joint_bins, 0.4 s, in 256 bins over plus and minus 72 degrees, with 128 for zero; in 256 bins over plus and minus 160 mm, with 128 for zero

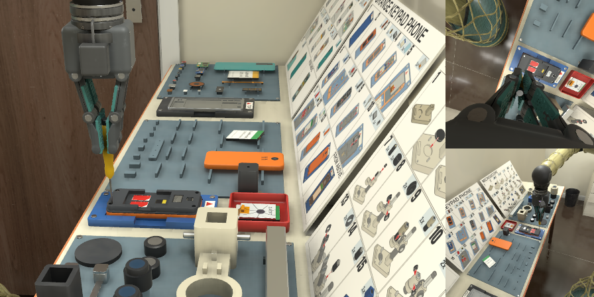R joints 92 53 81 133 -94 -84 -15, 524 -155 123, -1 0 -100, 100 10 -1, 6. Torso joints 680. Base. Camera 726 -852 404, -6 92 -39, 100 7 0

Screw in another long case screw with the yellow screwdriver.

128 128 127 128 128 128 137 0 128 128 128 128
